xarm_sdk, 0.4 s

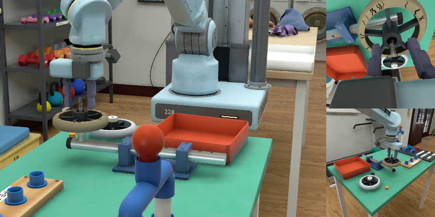R 690 -87 912, -1 0 -100, -1 -100 0, 41. Camera 1704 361 1198, -93 -26 -26, -27 96 1
arm.set_servo_cartesian([689.5, -87.0, 911.6, 179.7, 0.4, -0.6])
arm.set_gripper_position(485)

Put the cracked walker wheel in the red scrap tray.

arm.set_servo_cartesian([689.6, -88.0, 893.0, 179.7, 0.2, -0.6])
arm.set_gripper_position(414)
